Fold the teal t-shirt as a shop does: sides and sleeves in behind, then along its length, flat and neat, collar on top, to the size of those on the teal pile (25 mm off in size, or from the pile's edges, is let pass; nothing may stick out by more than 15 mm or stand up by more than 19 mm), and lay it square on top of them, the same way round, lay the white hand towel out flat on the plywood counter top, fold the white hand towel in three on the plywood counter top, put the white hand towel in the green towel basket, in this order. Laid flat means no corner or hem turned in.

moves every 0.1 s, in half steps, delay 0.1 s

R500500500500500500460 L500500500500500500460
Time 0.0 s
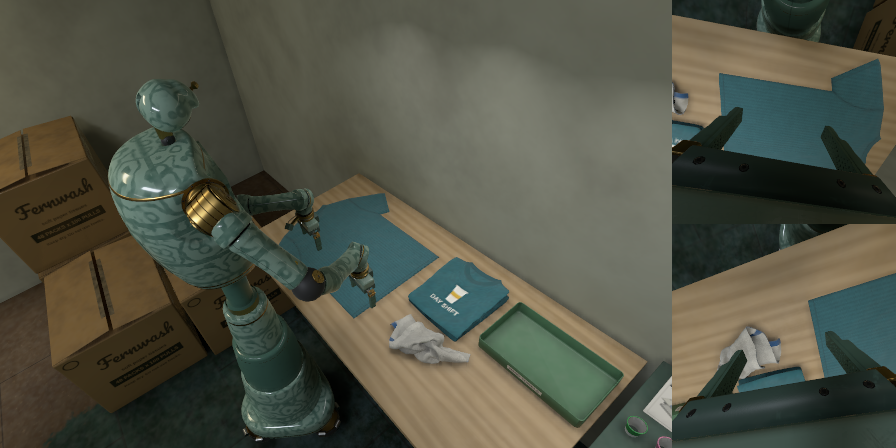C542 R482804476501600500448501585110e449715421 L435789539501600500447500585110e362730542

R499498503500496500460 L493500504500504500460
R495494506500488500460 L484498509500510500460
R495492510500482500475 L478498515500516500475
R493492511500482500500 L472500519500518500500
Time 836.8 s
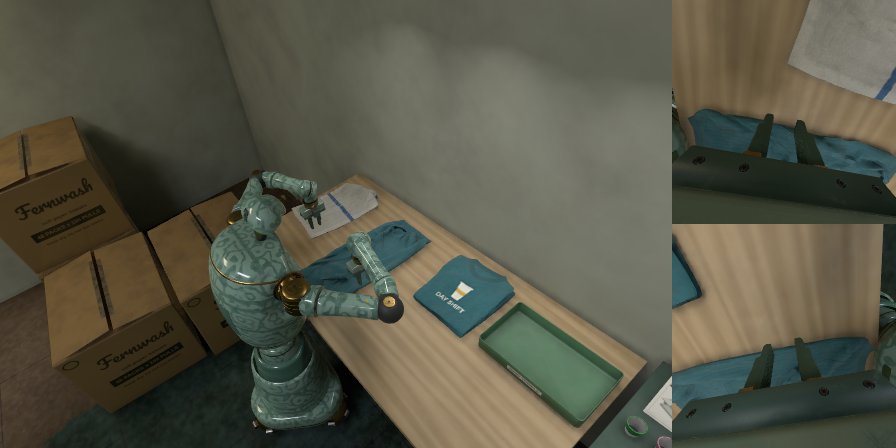C542 R479824506500600500415500447030e497777436 L427824597500600499584501554030e362775633

B446501501
B443500500
B445500500
B450501500
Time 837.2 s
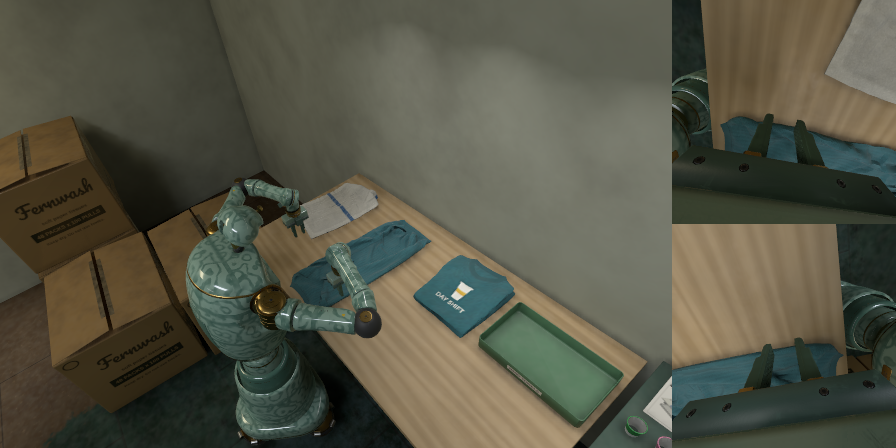C542 R458823493500600500415500447030e476777423 L406823584500600500584500554030e342775620

B459501501
B471500501
B486500500
hold
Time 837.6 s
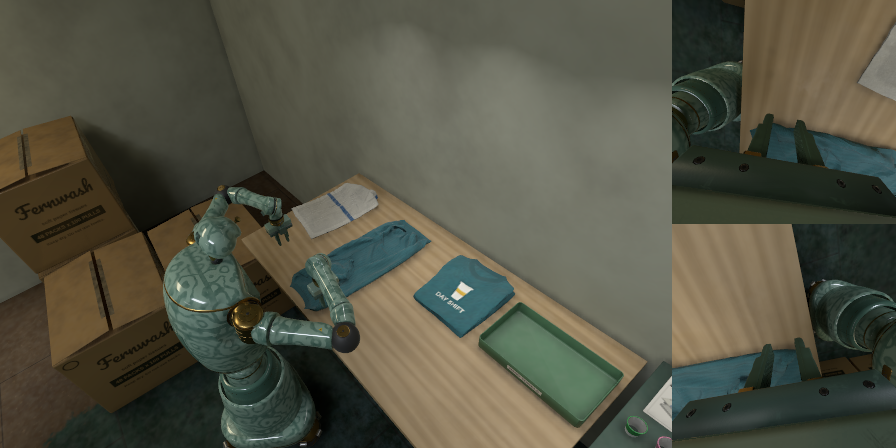C542 R444823484501600500416501447030e465777416 L391823575500600500584500554030e330775613

hold
hold
hold
hold
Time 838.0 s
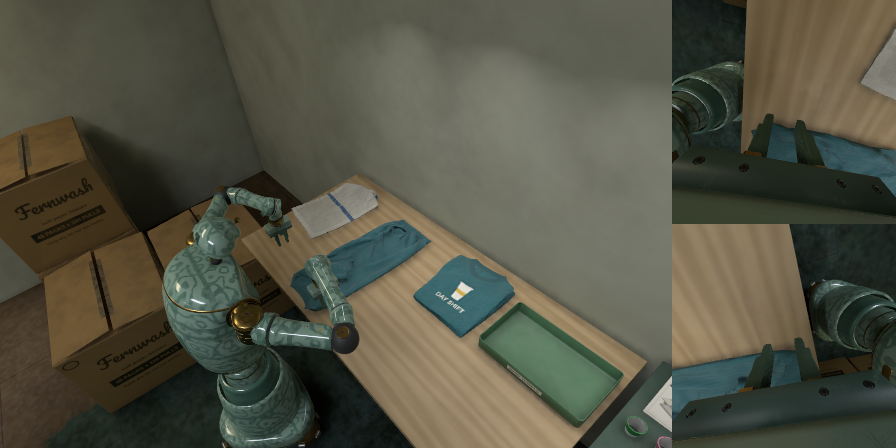C542 R445823484500600500415500447030e465777416 L392823575500600500584500554030e330775613

hold
R486512517500500500524 L507512481500500500524
R472524532501500497500 L512522463501500497500
R465532542 L517530453
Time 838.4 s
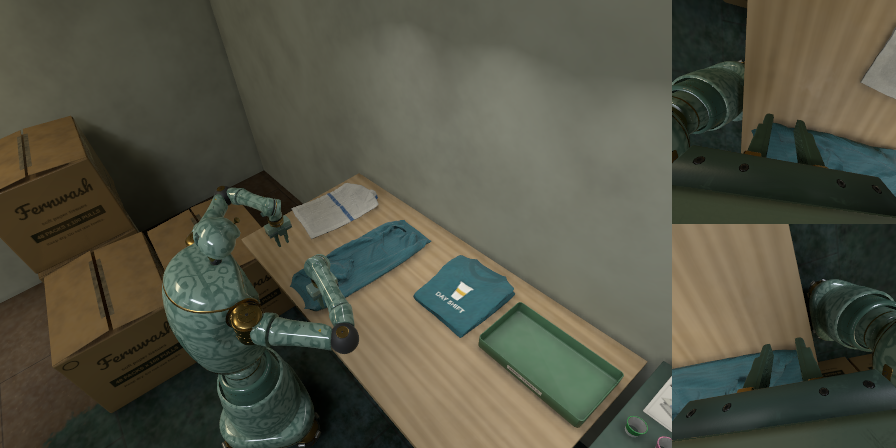C542 R443825487501600500415501447054e466779420 L393825573500600500584500554049e334776612

R460538548501502497500 L519536448501502497500
R459542550503502497500 L518542444503502495500
R458546548503500497500 L516544445503502495500
R462548545503500497500 L516546449501502496500
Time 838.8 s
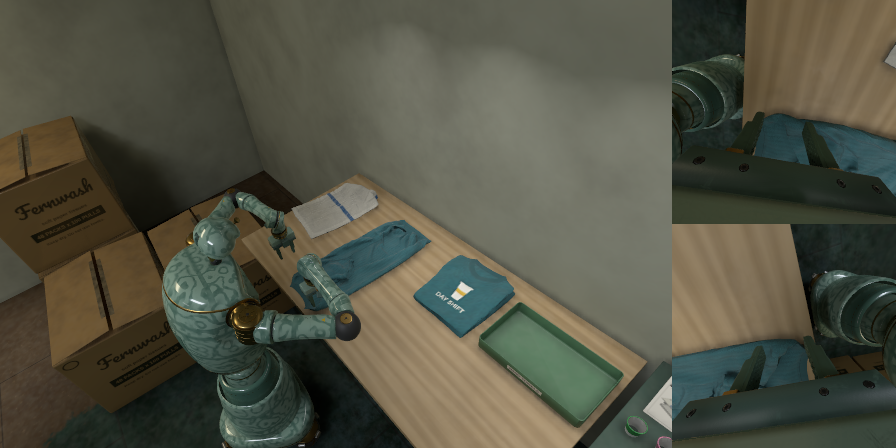C542 R434834497503600501415503447054e467784435 L397834561503600502585497553054e345781610

R468550539503502497500 L516548455503502495500
R475552529503502497500e487548533 L511550467
R483552518503502497500e487550519 L506550477501502496500
R490548509503500497500 L503546489
